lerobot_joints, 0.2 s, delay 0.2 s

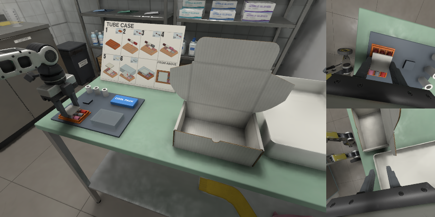R joints 105 47 -76 75 105 -109 -51, 494 -269 266, 2 21 -98, 100 -8 0, 32. L joints 90 66 -96 73 92 -84 93, 477 471 41, 0 0 -100, 100 -7 0, 50. Torso joints 328. Base. Head 13 39. Camera 123 20 411, 75 18 -64, 23 -97 0
{"right_j1.pos": 104.8, "right_j2.pos": 46.9, "right_j3.pos": -76.1, "right_j4.pos": 75.1, "right_j5.pos": 104.6, "right_j6.pos": -109.0, "right_j7.pos": -51.0, "right_grip.pos": 29, "left_j1.pos": 90.0, "left_j2.pos": 65.9, "left_j3.pos": -96.3, "left_j4.pos": 73.0, "left_j5.pos": 91.8, "left_j6.pos": -84.0, "left_j7.pos": 93.1, "left_grip.pos": 45, "t1.pos": 327.7, "forward.pos": 0.0, "left.pos": 0.0, "turn_left.pos": 0.0, "pan.pos": 13.4, "tilt.pos": 39.5}

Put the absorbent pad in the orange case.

{"right_j1.pos": 104.8, "right_j2.pos": 46.9, "right_j3.pos": -76.2, "right_j4.pos": 75.1, "right_j5.pos": 104.6, "right_j6.pos": -109.0, "right_j7.pos": -51.0, "right_grip.pos": 29, "left_j1.pos": 89.3, "left_j2.pos": 65.8, "left_j3.pos": -96.3, "left_j4.pos": 72.9, "left_j5.pos": 91.7, "left_j6.pos": -83.3, "left_j7.pos": 93.1, "left_grip.pos": 59, "t1.pos": 327.7, "forward.pos": 0.0, "left.pos": 0.0, "turn_left.pos": 0.0, "pan.pos": 13.6, "tilt.pos": 39.4}
